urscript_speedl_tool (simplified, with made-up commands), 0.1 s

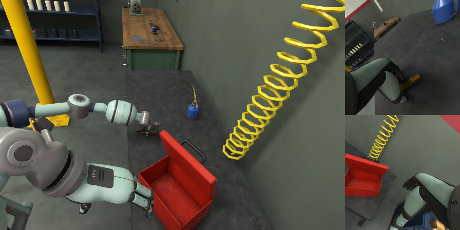R -69 404 197, 0 100 0, 98 0 19, 96, tips 15 -12 123, 21 106 124, 4 106 125, -13 107 122. L -58 911 908, 0 100 0, 6 0 -100, 36, tips 15 -22 124, 21 -72 125, 4 -72 125, -13 -73 122. Camera 1808, 7 64 76, 99 -10 0

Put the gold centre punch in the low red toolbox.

right: speedl(in_tool([0.000, 0.000, 0.000, 0.00, 0.00, 0.00]), a=5)
right: rq_move(0)
right: set_thumb([0.000, 0.000, 0.000])
right: set_index([0.000, 0.000, 0.000])
right: set_middle([0.000, 0.000, 0.000])
right: set_ring([0.000, 0.000, 0.000])
left: speedl(in_tool([0.000, 0.000, 0.000, 0.00, 0.00, 0.00]), a=5)
left: rq_move(184)
left: set_thumb([0.000, -0.020, 0.000])
left: set_index([0.000, 0.010, 0.000])
left: set_middle([0.000, 0.020, 0.000])
left: set_ring([0.000, 0.020, 0.000])
